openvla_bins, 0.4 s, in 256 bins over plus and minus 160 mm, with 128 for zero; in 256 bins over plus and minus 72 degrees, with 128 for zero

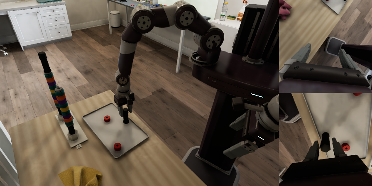R -76 102 1007, 2 80 60, -83 34 -43, 45. L 277 136 547, -28 57 77, 47 -62 63, 94. Base. Camera 763, 0 -80 -60

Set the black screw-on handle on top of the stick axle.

128 138 135 128 128 128 121 128 128 128 128 128 128 255 128 128 128
